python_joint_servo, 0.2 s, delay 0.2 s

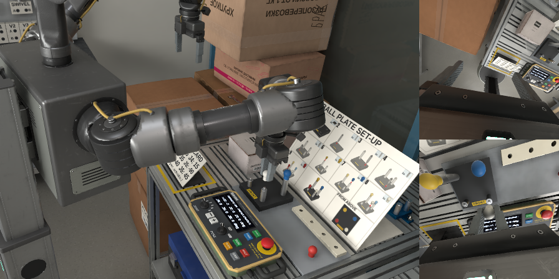R joints 103 29 -115 95 -71 10 -13, 551 -246 133, 0 0 -100, -20 -98 0, 23. L joints 130 18 -115 85 -84 38 151, 551 188 377, 0 0 -100, 0 -100 0, 110. Torso joints 714. Base. Camera -219 -889 862, 54 65 -53, 79 -61 6
right.servo_j([1.806, 0.512, -2.000, 1.665, -1.241, 0.176, -0.228])
right.gripper.move(0.023)
left.servo_j([2.266, 0.306, -1.999, 1.477, -1.462, 0.671, 2.632])
left.gripper.move(0.110)
torso.move(0.714)
base.move(0.000, 0.000, 0.000)

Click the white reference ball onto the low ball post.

right.servo_j([1.754, 0.508, -2.010, 1.651, -1.210, 0.133, -0.234])
right.gripper.move(0.000)
left.servo_j([2.267, 0.308, -1.998, 1.479, -1.462, 0.671, 2.634])
base.move(0.000, 0.000, 0.001)
